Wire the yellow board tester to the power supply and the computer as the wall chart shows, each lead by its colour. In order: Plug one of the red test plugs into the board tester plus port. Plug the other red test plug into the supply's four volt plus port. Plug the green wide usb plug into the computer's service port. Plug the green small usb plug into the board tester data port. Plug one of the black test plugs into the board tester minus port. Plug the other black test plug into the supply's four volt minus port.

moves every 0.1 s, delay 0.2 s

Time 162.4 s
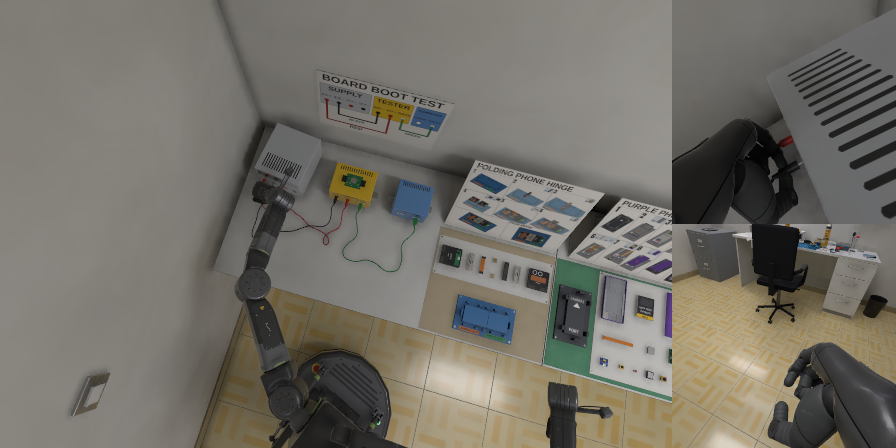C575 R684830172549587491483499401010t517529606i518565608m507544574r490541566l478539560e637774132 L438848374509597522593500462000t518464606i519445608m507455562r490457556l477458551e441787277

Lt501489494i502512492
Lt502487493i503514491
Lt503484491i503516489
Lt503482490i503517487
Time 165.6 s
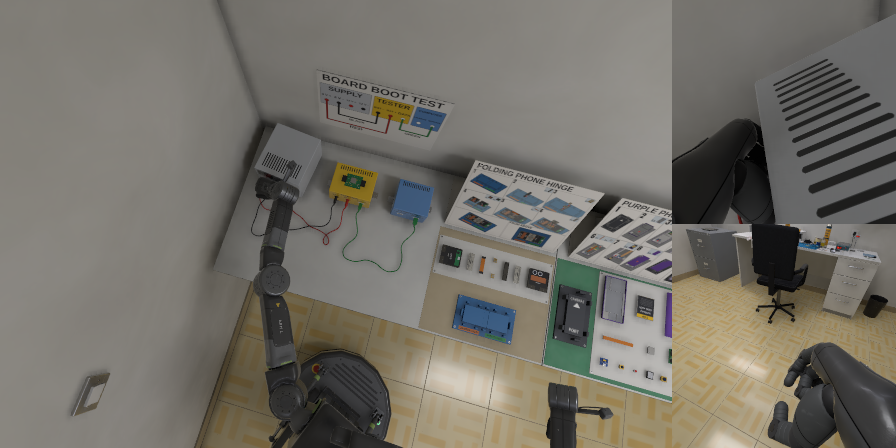C575 R684830171549587491483500401010t517529606i518565608m507544574r490541566l478539560e637775132 L439848378507597523594500467000t514463606i519445608m507455562r490457556l477458551e451790280

L500497498
Lt504484490i504515489
L501498499500501500500t501494497i501506497
Lt499500500i500499500
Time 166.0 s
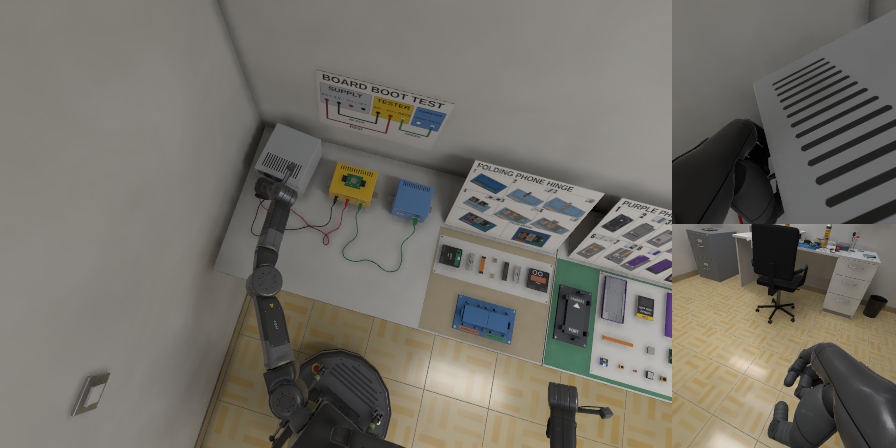C575 R684830172549587491483499401010t517529606i518565608m507544574r490541566l478539560e637775132 L439848378509597523593500462000t516463606i519445608m507455562r490457556l477458551e447789279

Lt499501500
Lt500502500i500498500
Lt500503500
Lt500506500i499493500m500501502r500501501l500501501
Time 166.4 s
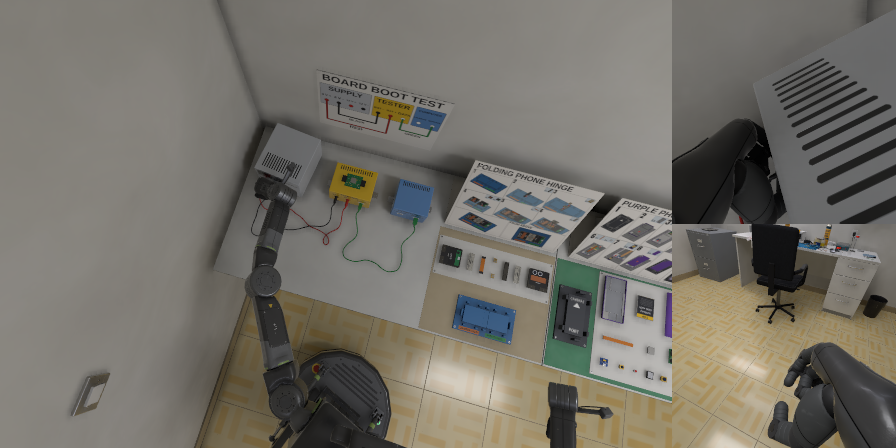C575 R684830172549587491483499401010t517529606i518565608m507544574r490541566l478539560e637774132 L439847378509597523592500462001t515465606i518443608m507455562r490457556l477458551e447789279

Lt501507501i499491499m500501506r500500503l500501503
Lt502503500i499490499r500501504l501501504
Lt502500500i499492500m500500506r500503505l501502506
Li499493501m500500506r500502506l501501503
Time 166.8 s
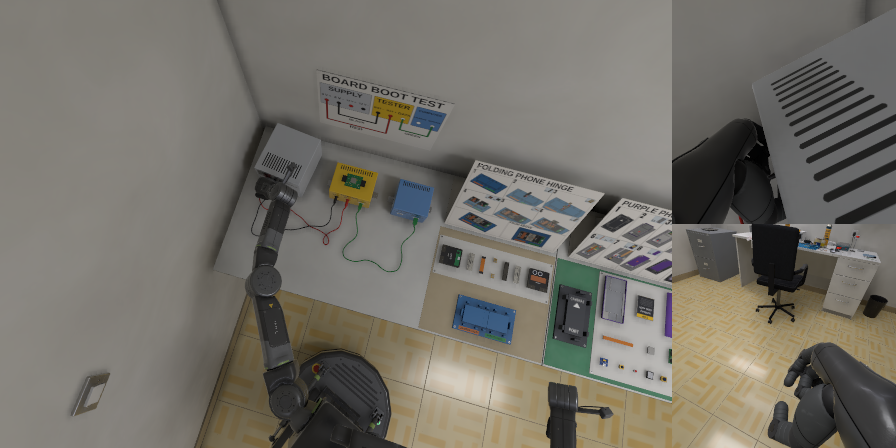C575 R684830172549587491483499401010t517529606i518565608m507544574r490541566l478539560e637774131 L440847378509597523592500462010t515472606i518438606m507456566r490457558l477459553e447789279

L496496498t501499500i499494502r500500503
L495493496m500500503r500500502l501500502
L494488493i499496502r500500502l500500502
L495483489502500499500t500505500i499495501
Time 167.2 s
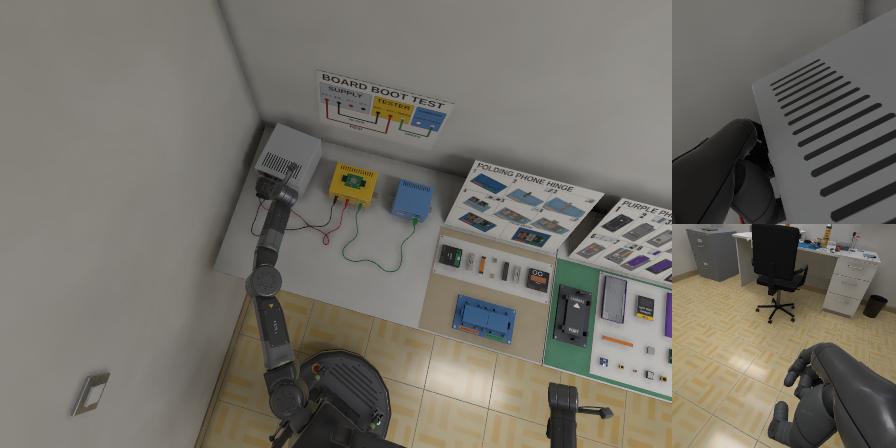C575 R684830172549587491483499401010t517529606i518565608m507544574r490541566l478539560e637774131 L440846378509597523592500462012t517471606i517433607m507456573r490459563l478460557e446788279

L493477483505500498500t499510500i499494500l500500501
L491474477508500497500t498511502i499493500r500500501
L489471472509500495500t498508500l501501501
L489471470511500495500t499504500i500498500
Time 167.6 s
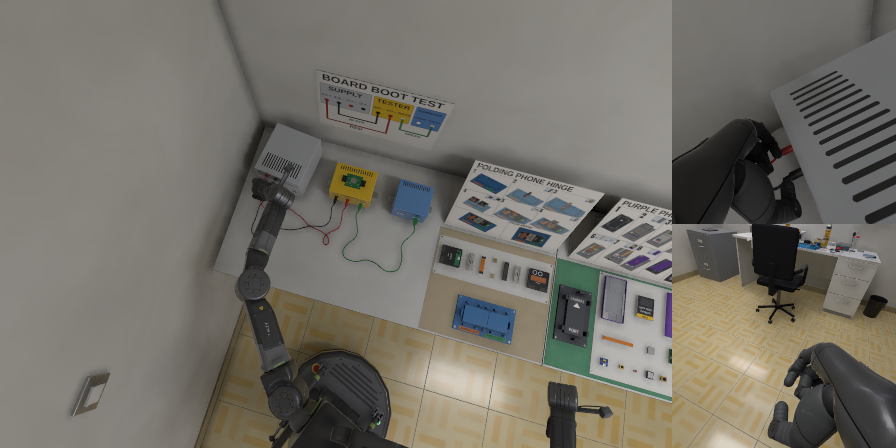C575 R684830172549587491483499401010t517529606i518565608m507544574r490541566l478539560e637774132 L437840373510596526592501462022t517478606i516426608m507456574r490459565l478460559e433784273

L488471470511501495500t500501499
L489472471511501495500
L491477476509501496500
L494483483506500497500
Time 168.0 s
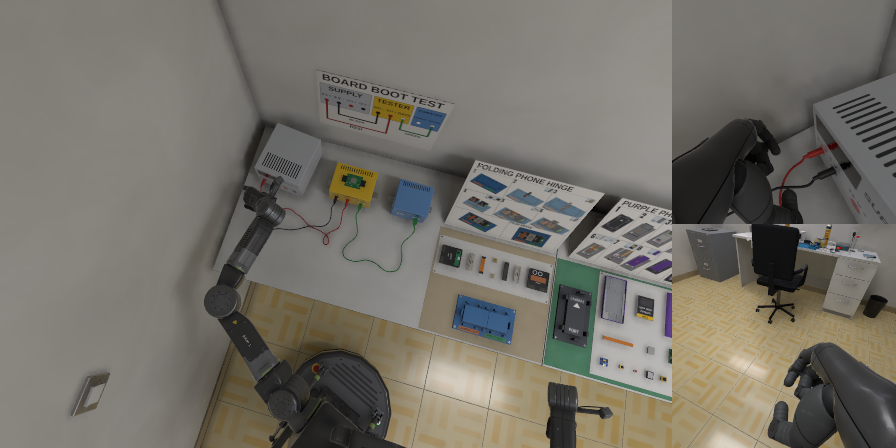C575 R684830172549587491483499401010t517529606i518565608m507544574r490541566l478539560e637774132 L433829363516590540592501461029t516483607i516423608m507456574r490460566l479461560e414787260

L497491491
L499496496501500499500
hold
L500498499
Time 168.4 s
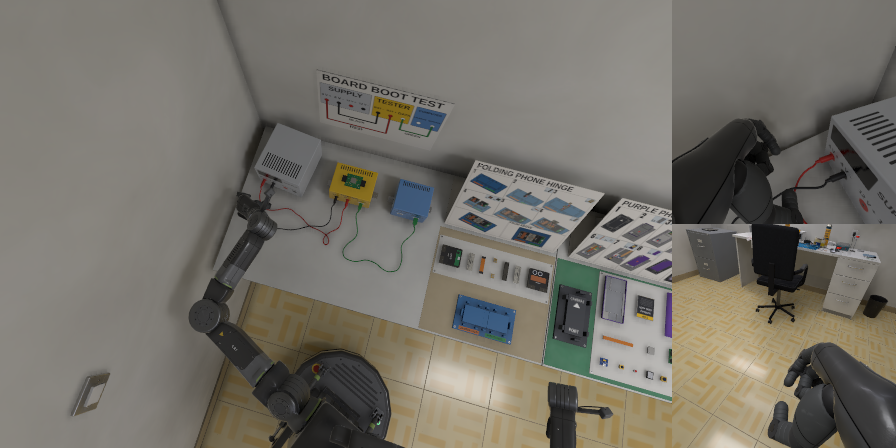C575 R684830172549587491483499401010t517529606i518565608m507544574r490541566l478539560e637775132 L431824358519587546592500461029t516483606i516423608m507456574r490460566l479461560e409790255

hold
hold
hold
hold
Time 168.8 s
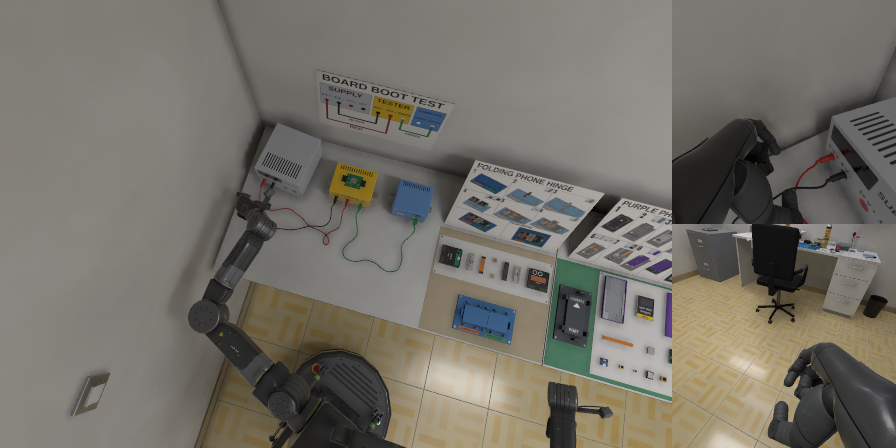C575 R684830172549587491483499401010t517529606i518565608m507544574r490541566l478539560e637775132 L431824358519586546592500461029t516483606i516423608m507456574r490460566l479461560e409790255

hold
hold
hold
hold
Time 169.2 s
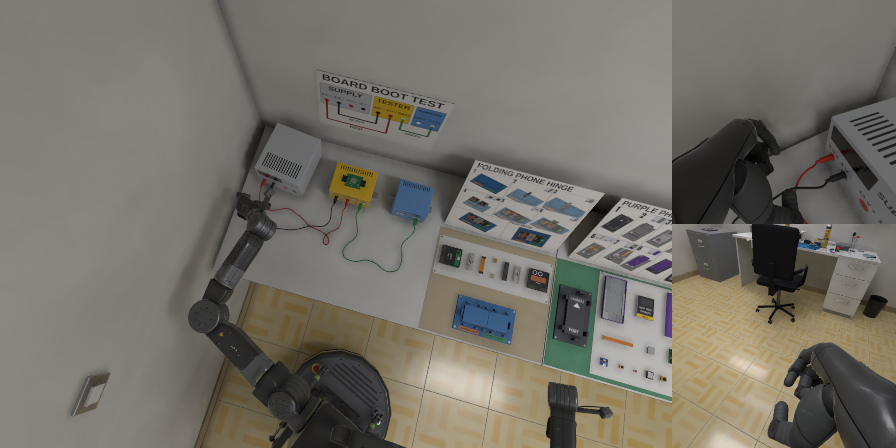C575 R684830172549587491483499401010t517529606i518565608m507544574r490541566l478539560e637775132 L431824358519586546592500461029t516483606i516423608m507456574r490460566l479461560e409790255

done
